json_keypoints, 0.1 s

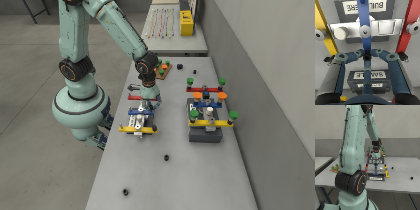R 355 -122 121, 0 0 -100, 55 84 0, 16, tips 0 -16 146, 14 8 146, -14 8 146. Base. Camera 451 -675 723, -8 68 -73, 100 8 -3
{"arm": {"points": [354.5, -121.9, 241.0, 344.8, -137.2, 121.0, 364.5, -107.0, 121.0], "thumb": [0.0, -16.2, 146.4], "index": [14.0, 7.9, 146.2], "middle": [-13.7, 7.8, 146.0]}, "base": [0.0, 0.0, 0.000]}

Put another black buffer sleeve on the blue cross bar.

{"arm": {"points": [354.4, -121.8, 236.0, 348.8, -131.1, 116.0, 360.5, -113.2, 116.0], "thumb": [0.0, -11.6, 144.4], "index": [8.6, 4.8, 143.6], "middle": [-8.4, 4.7, 143.5]}, "base": [0.1, -0.1, 0.000]}
